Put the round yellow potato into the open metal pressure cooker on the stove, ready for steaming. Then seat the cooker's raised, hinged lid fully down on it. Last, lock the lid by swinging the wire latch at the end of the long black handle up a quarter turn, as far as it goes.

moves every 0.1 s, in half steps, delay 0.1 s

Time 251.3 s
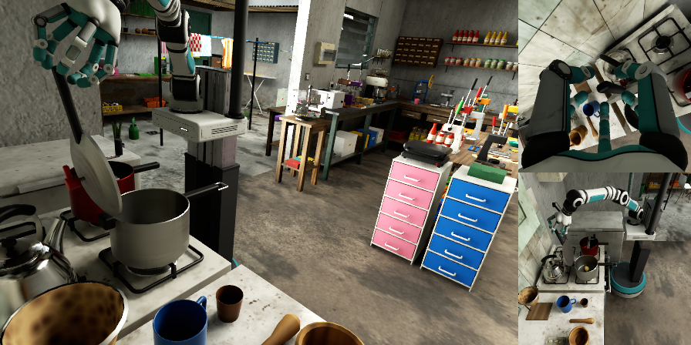C522 R415518402460580455553560560057t500463646i535489646m522530646r479529646l465489646e434490531

R501528507t500503501m498497501
R502520509t500501500i497501499m498497499l502501499
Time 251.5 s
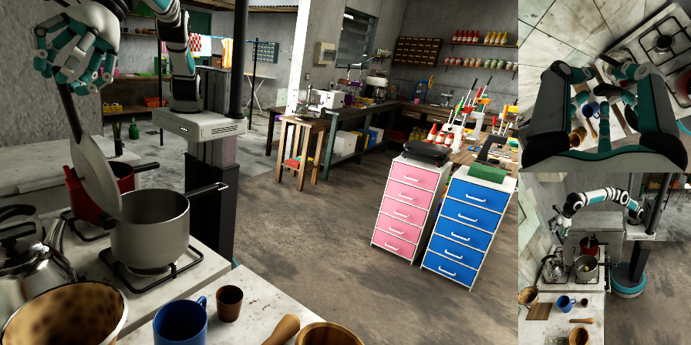C522 R415522402460580455553560560054t500465646i534489646m521529646r479528646l467489646e433490531

Rt500505499i492503498m495493498r505493498l508503498
Rt500501500i501500500m499500500r500501500l499500500
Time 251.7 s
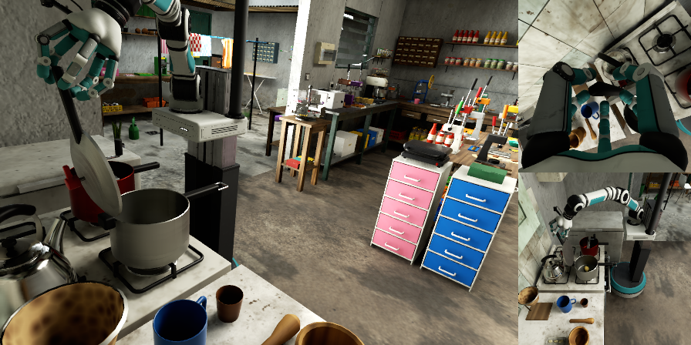C522 R416524403460580455553560560051t500466646i532489646m520527646r480527646l468490646e433488532

Rt500503499i497501499m498497499r502497499l503501499
Rt500499501i502499501m501502501r498502501l497499501
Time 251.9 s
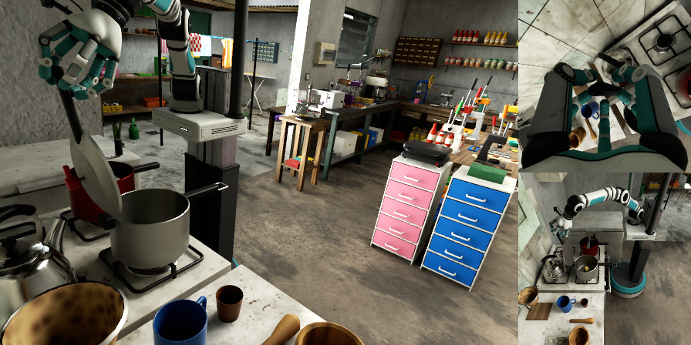C522 R416524403460580455553560560046t500468646i530490645m518525646r482525646l470490645e434488532

Rr499501501
hold
R500496506t500499500i501500501
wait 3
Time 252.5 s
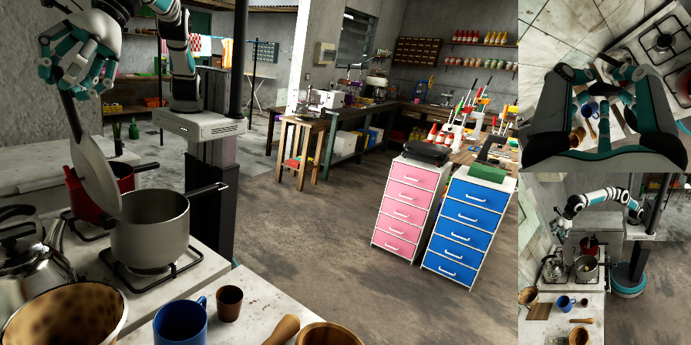C522 R416524403460580455553560560049t500467647i531490647m519526646r481526647l469490646e433488533

R510496518t500504500i497501500m498498500r502497500l502501500
R522494531t500507500i493502500m496495500r504495500l506502500
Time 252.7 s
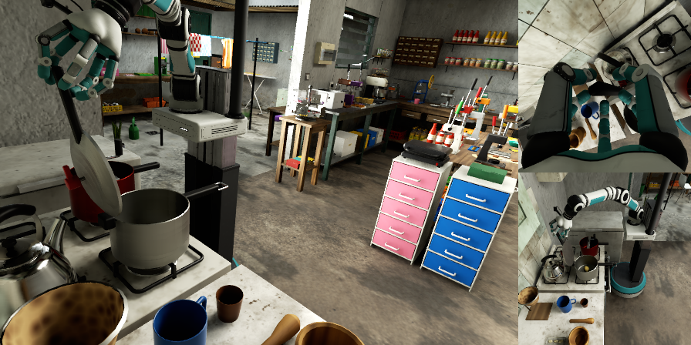C522 R416524403460580455553560560049t500467647i531490647m519526646r481526647l469490646e433488533

R534490545499500501500t500505500i490503500m494492500r506492500l509503500
R542492551t500498500i490503500m494491500r506492500l511503500
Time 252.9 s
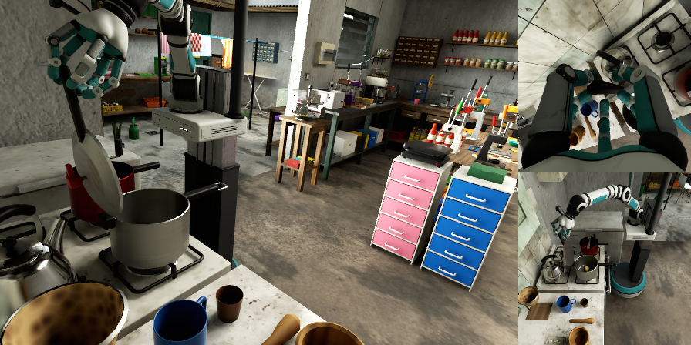C522 R419523406460579454552561560042t500471647i528491647m517524646r483523647l472491646e434485536

R550496560t500502498i498501498m499498498r501498498l501500499
R557500567499500501500t500506497i496501496m498497496r502497496l503501497
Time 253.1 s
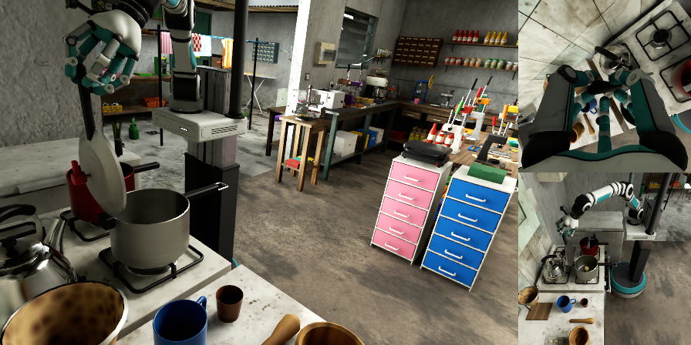C522 R424523412459579454552561559035t500469647i522493647m513519647r486519647l478493646e436480541

R563506575t500511496i494502495m497496495r504495495l505502495
R565512579499500501500
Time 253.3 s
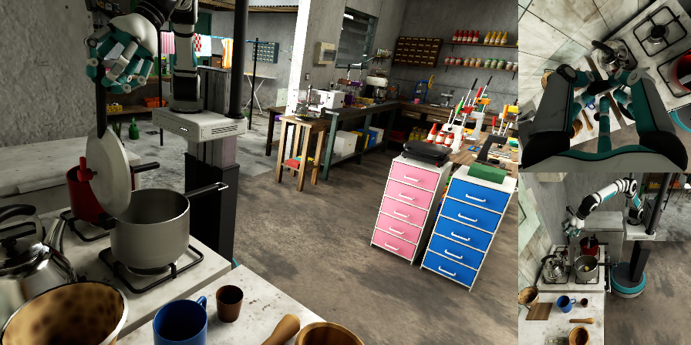C522 R430523419459578453552562559030t500473645i521493644m513518644r487518644l478493644e437475548

R565520576i494502497m497496498r503496498
R563526575i494501498l503501499
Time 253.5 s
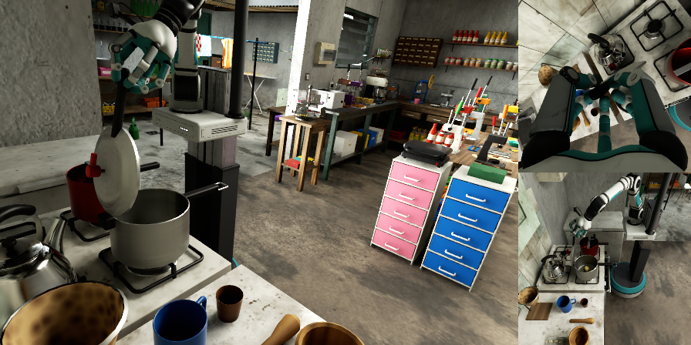C522 R437525427459578453551563558022t500478644i519495643m511515642r490514642l481494642e439470555

R562534573499500501500t500501500i496500498m499499500r501499500l502500500
R559540570t500502500i495500498m499499500r501499500l503500499
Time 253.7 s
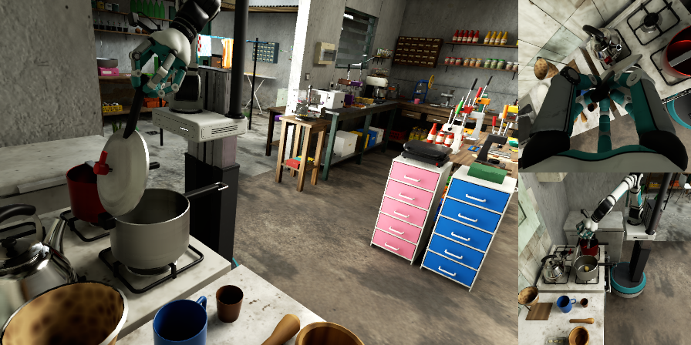C522 R444528435458577452551563558019t500479643i518495643m510513641r490513642l481495642e440467561

R558548569
R554554564500502500500t500502500i494500498m499499500r501498500l504500499
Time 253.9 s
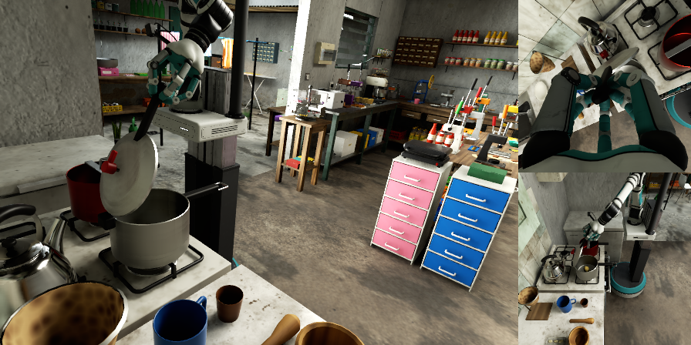C522 R450533442458577452551564558018t500479644i518495643m509513641r491513642l482495642e441465566

R552560561499502501500t500502500i493501498m499499500l505501499
R549566558m499499500
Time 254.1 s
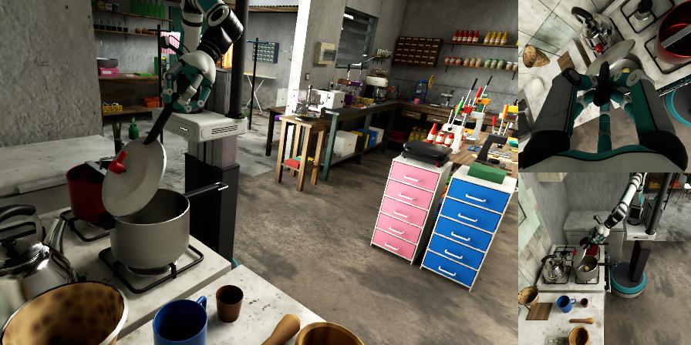C522 R456539449457576451551565557017t500480644i518495643m509513641r491512642l482495642e442464569

R545572554l505501498
R540576548499500501500i493500497
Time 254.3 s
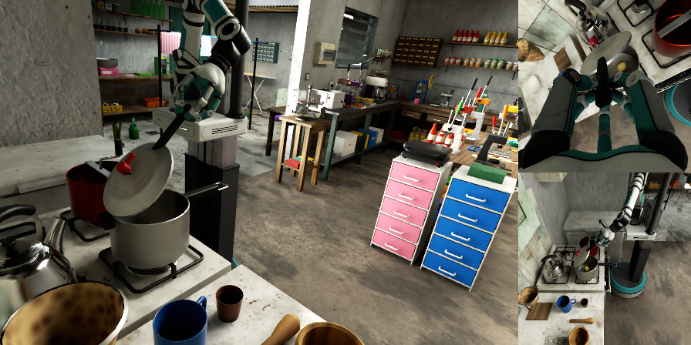C522 R461546455457576451550565556015t500481644i518496644m508512641r492511642l482496643e444463571

R536582543l506500497
R533586540r501499499l506499497
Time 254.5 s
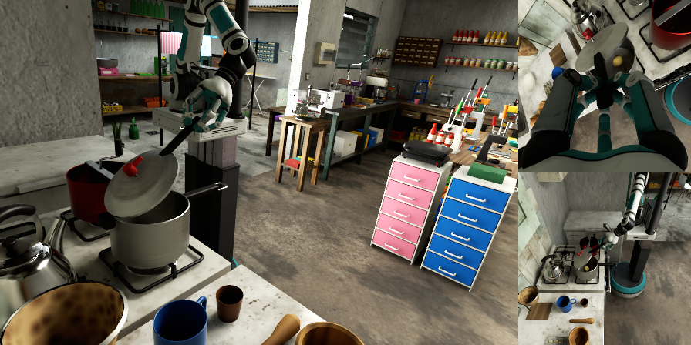C522 R466555460456575450550566556015t500481644i518496644m508512641r492511642l482496643e446463571

R528588534500500500500i493499497m500499500
R524590530499500501500
